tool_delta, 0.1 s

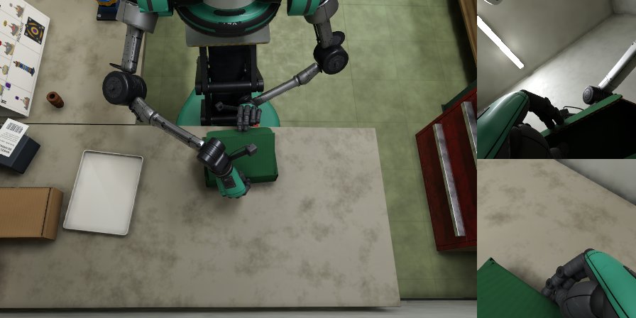R 48 1051 302, 27 88 38, 26 32 -91, 0, tips 18 59 117, 27 49 124, 7 49 124, -10 43 57, -22 41 51. L 41 980 432, -7 -19 -98, -2 98 -19, 26, tips 15 -33 123, 24 -73 125, 6 -76 125, -10 -41 59, -21 -40 53. Base. Camera 1111, 3 94 34, 100 -3 0

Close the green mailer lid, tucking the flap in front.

R501498502501500500500t500508495i494493496m498489493r500501498l500501498 L499508500485497501518t500512501i500494499m500493500r500501505l500501503 B500500500
